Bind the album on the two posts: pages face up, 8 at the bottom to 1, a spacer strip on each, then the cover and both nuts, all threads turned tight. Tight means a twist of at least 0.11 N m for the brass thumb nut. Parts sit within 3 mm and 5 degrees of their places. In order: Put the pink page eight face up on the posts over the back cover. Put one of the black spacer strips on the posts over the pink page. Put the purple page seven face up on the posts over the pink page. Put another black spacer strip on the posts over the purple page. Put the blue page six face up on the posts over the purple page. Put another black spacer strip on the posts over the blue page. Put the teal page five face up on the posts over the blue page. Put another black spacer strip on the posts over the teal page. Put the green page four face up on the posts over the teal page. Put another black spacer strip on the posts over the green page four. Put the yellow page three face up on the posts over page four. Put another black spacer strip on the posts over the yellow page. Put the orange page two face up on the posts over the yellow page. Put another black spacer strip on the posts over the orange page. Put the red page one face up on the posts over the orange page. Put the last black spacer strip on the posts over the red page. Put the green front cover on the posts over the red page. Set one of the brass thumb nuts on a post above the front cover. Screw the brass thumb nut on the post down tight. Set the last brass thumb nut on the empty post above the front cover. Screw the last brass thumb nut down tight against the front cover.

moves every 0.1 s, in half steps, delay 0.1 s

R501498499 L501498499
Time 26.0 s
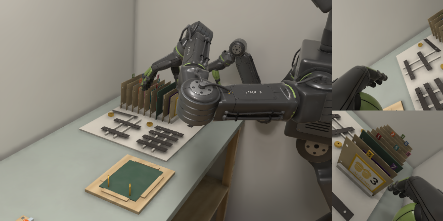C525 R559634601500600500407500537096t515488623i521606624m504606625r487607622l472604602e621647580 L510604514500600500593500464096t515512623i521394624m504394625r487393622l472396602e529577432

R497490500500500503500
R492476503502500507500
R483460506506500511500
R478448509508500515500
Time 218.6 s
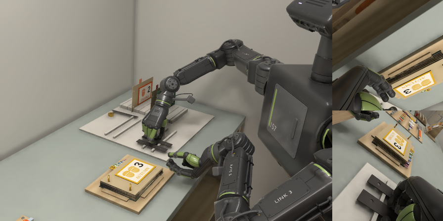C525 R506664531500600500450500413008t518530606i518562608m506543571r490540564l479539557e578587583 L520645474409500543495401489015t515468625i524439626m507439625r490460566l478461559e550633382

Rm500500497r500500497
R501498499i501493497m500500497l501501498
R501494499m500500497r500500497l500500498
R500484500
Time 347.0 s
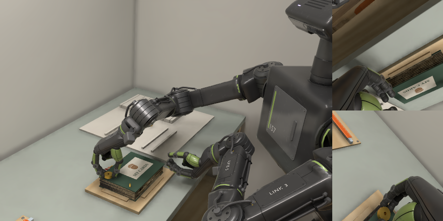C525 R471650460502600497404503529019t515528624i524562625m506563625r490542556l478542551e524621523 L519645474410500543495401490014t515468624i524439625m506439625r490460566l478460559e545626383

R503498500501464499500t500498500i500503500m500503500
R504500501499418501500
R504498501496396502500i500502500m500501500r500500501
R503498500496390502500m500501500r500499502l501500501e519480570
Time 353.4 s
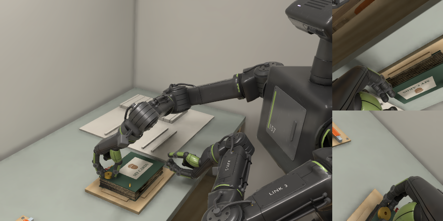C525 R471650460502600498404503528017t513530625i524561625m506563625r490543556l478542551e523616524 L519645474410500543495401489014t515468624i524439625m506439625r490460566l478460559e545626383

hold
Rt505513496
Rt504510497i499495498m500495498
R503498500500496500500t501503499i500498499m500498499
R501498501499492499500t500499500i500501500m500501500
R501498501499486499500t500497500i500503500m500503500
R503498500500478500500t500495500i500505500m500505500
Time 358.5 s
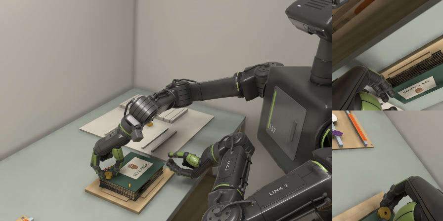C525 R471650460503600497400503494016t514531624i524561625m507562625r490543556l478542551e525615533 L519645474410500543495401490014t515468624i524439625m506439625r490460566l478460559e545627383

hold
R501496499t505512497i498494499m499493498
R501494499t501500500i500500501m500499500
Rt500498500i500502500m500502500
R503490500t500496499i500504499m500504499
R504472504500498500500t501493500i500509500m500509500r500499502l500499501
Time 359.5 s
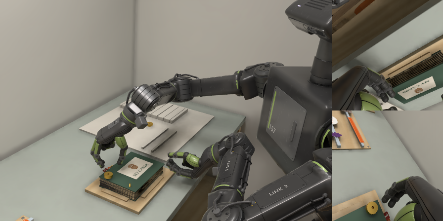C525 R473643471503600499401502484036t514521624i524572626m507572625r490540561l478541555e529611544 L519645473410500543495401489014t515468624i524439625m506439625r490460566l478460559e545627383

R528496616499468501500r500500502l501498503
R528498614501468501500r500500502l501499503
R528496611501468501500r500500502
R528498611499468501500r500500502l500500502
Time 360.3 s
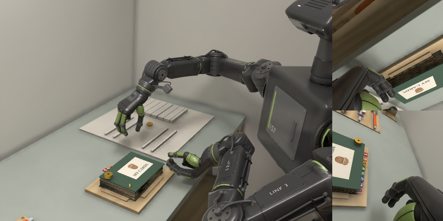C525 R484643522501600500420500440036t515521625i523572625m507572625r490540566l478539560e565596579 L520645474410500543495401490014t515468624i524439625m506439625r490460566l478460559e545627383

R526496612499468501500
R527498615501468501500
R526498612501468501500
R526498609500468503500
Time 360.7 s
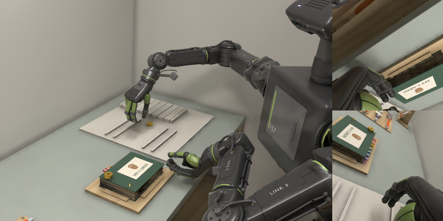C525 R490643548500600500436500423036t515522625i523572625m506572625r490540566l478539560e576588583 L519645474410500543495401490014t515468624i524439625m506439625r490460566l478460559e545626383

R525502600500470503500
R518516569501478501500
R511528538500486500500
R506522514
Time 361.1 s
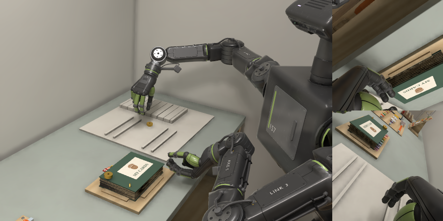C525 R493647564499600499449498414036t515522625i523572625m506572625r490540566l478539560e577587583 L519645474410500543495401490014t515468624i524439625m506439625r490460566l478460559e545626383

hold
hold
hold
hold
hold
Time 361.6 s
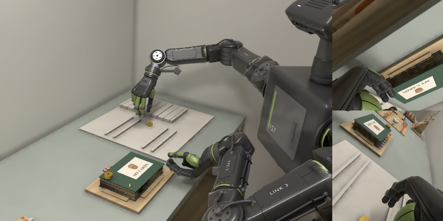C525 R493648564499600499450499413036t515521625i523572625m506572625r490540566l478539560e577588583 L519645474410500543495401490014t515468624i524439625m506439625r490460566l478460559e545626383

hold
R500496497
hold
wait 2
R519516504t500501500m500499500
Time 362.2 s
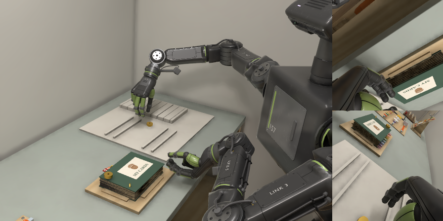C525 R493648564499600499450499413036t515521625i523572625m506572625r490540566l478539560e576588583 L519645474410500543495401490014t515468624i524439625m506439625r490460566l478460559e545627383

R531534507501500499500
R530540509
R519538504
R510534501
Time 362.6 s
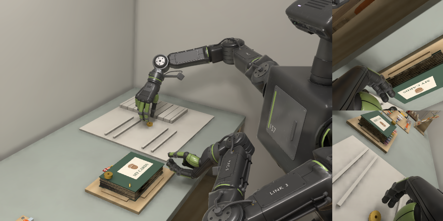C525 R498656566500600500450499413034t515522625i523572625m506572625r490540566l478539560e578586583 L520645474410500543495401490014t515468624i524439625m506439625r490460566l478460559e545627383

R504528498t500506500i500496500m500495500
R501518499
R500506497t500506500i500496500m500495500
R503500497t500505500i500496500m500495500
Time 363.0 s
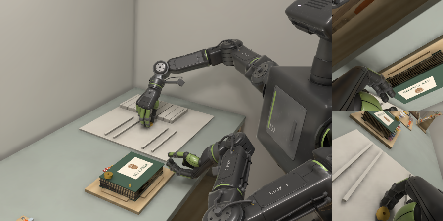C525 R498661566500600500450500413025t515528625i523568625m506567625r490540566l478539560e578587583 L519645474410500543495401490014t515468624i524439625m506439625r490460566l478460559e545626383

Rt500505500i500496500m500495500
Rt500505500i500496500m500495500
Rt500502499i500499500m500499500
Rt501507497i500498499m500497498l501500499
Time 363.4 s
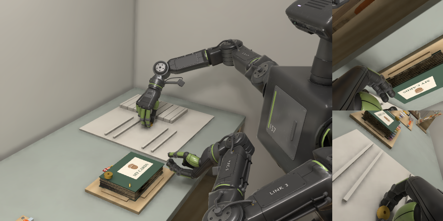C525 R498661566500600500450500413020t515530625i524565626m507563626r490540566l478539560e578587583 L519645474410500543495401490014t515468624i524439625m506439625r490460566l478460559e545626383

Rt501513496i499496499m500495498r500500497l501500497
Rt501516495i499493498m499493497
Rr500500497l501500497
R501492499t501514496r500500497l501501497
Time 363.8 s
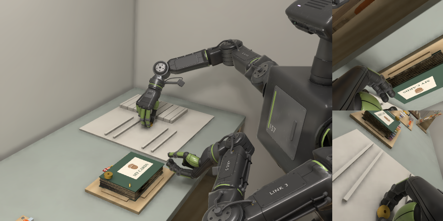C525 R498661566500600500450500413017t515532624i524565625m506563625r490540563l479539557e578587583 L519645474410500543495401490014t515468624i524439625m506439625r490460566l478460559e545626383

R501472499t501513496m500493497
R500450492r500500497l500500498
R500440459r500501497l500500498
R497442424501500499500
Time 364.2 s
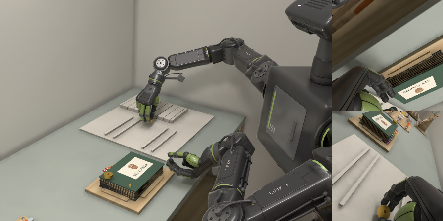C525 R498653563500600500450499413017t515532624i524565625m506563625r490540559l479539554e579585584 L519645474410500543495401490014t515468624i524439625m506439625r490460566l478460559e545626383

R494458393r500501498l500501498
R492476377500498500500
R491484374500498500500r500501498
R490484373
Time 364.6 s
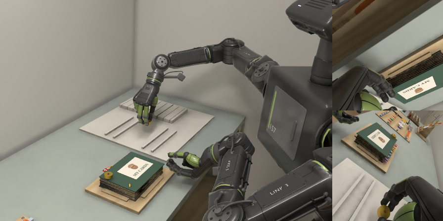C525 R496647538500600501451501413017t515532624i524565625m506563625r490541557l479540552e576588583 L519645474410500543495401490014t515468624i524439625m506439625r490460566l478460559e545627383

R493484373l500501499e447540483
R493484373499500499500r499501499e440540477
R493482373500498500500e430544467
R493484373e422542457
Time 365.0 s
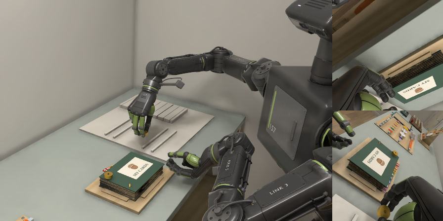C525 R494643510501600501452501413017t515532624i524565625m506563625r490542556l478541551e562598577 L519645474410500543495401490014t515468624i524439625m506439625r490460566l478460559e545626383

R493486373
R493484373499500499500
R491484374
R487490376
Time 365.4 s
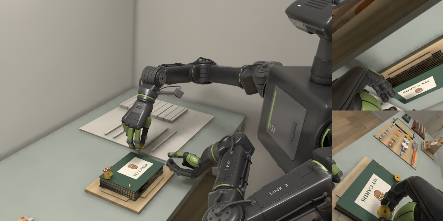C525 R491641482501600500452501412017t515532624i524565625m506563625r490542556l478541551e544606564 L519645474410500543495401490014t515468624i524439625m506439625r490460566l478460559e545626383

R479502382500498500500
R472512389
R470518412
R475518439
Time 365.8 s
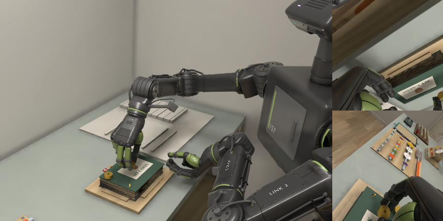C525 R486643459502600501453502412017t515532624i524565625m506563625r490542556l478541551e530611545 L519645473410500543495401489014t515468624i524439625m506439625r490460566l478460559e545626383

R486510471
hold
hold
R503498500t500513497i499492498r500501500
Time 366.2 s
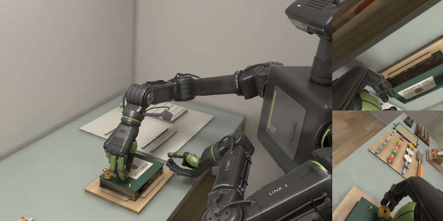C525 R484645456502600500453501412017t515532624i524565625m506563625r490542556l478541551e528612542 L519645474410500543495401490014t515468624i524439625m506439625r490460566l478460559e545626383

hold
hold
R512504490496500502500
R522508482494500503500
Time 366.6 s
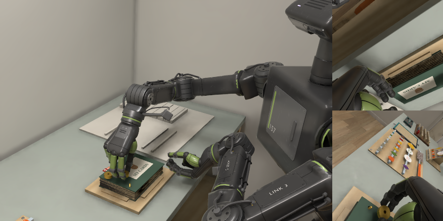C525 R484645455501600499453500412017t515531625i524564625m506563625r490543556l478541551e529613542 L519645474410500543495401490014t515468624i524439625m506439625r490460566l478460559e545626383

R523508484494500503500
R518508487494500503500
R510508493
R504508496
